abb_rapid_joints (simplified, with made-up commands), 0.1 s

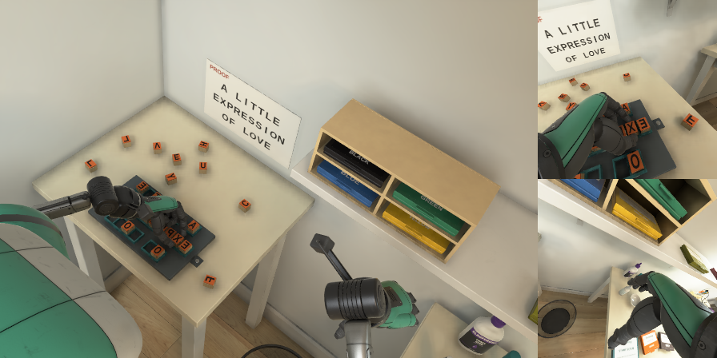R joints 82 30 -64 102 -132 95 -120, 544 -54 273, 0 0 -100, 100 0 0, 96, tips 15 -12 123, 21 106 124, 4 106 125, -13 107 122, -28 104 102. L joints -39 37 28 127 49 -47 35, 364 361 38, 18 -41 -89, -91 -41 0, 14, tips 15 -26 125, 15 -65 126, 6 -45 63, -10 -42 56, -22 -42 51. Torso joints 280. Base. Camera 132 -235 1060, 39 50 -77, 87 -47 13
T_ROB_R: MoveAbsJ [82.0,29.8,-63.8,102.1,-131.7,94.7,-119.7], v10, fine, tool0;
T_ROB_R: g_MoveTo 96.0;
T_ROB_R: Set_thumb [15.0,-12.0,123.1];
T_ROB_R: Set_index [21.1,105.6,124.2];
T_ROB_R: Set_middle [4.0,106.3,125.3];
T_ROB_R: Set_ring [-12.5,106.7,121.6];
T_ROB_R: Set_little [-28.1,104.4,102.2];
T_ROB_L: MoveAbsJ [-38.5,36.5,28.3,126.7,48.5,-47.2,34.9], v10, fine, tool0;
T_ROB_L: g_MoveTo 14.3;
T_ROB_L: Set_thumb [14.8,-26.0,124.5];
T_ROB_L: Set_index [15.2,-65.3,125.9];
T_ROB_L: Set_middle [6.4,-45.3,62.7];
T_ROB_L: Set_ring [-10.1,-42.3,56.1];
T_ROB_L: Set_little [-22.0,-41.8,50.7];
Set_torso [280.2];
Set_base [0.0,0.0,0.0];

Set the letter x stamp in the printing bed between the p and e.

T_ROB_L: MoveAbsJ [-38.7,36.6,30.1,128.6,48.7,-49.3,36.3], v80, fine, tool0;
T_ROB_L: g_MoveTo 22.4;
T_ROB_L: Set_thumb [14.9,-20.5,124.5];
T_ROB_L: Set_index [15.3,-71.6,125.9];
T_ROB_L: Set_middle [6.4,-43.3,68.7];
T_ROB_L: Set_ring [-10.1,-39.3,59.1];
T_ROB_L: Set_little [-21.0,-38.8,53.7];
Set_base [0.2,-0.2,0.0];
